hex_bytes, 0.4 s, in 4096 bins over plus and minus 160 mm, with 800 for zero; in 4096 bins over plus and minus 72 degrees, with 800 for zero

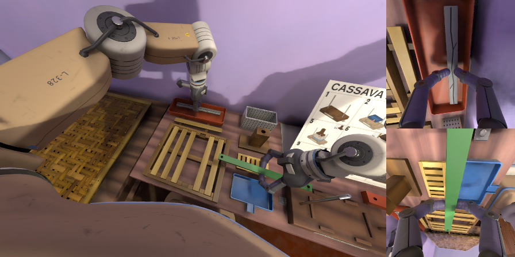R 208 423 127, -31 93 19, -33 8 -94, 12, tips 0 -15 129, 0 14 130. L 22 461 440, 3 99 11, 29 -11 95, 6, tips 0 14 145, 0 -8 145. Base. Head 16 55. Camera 495, 0 82 57, 100 0 0

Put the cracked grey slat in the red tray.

800800800800800800FFF80080080080080080080080086C7FD8037FCFFF800800800800800800800800800800800
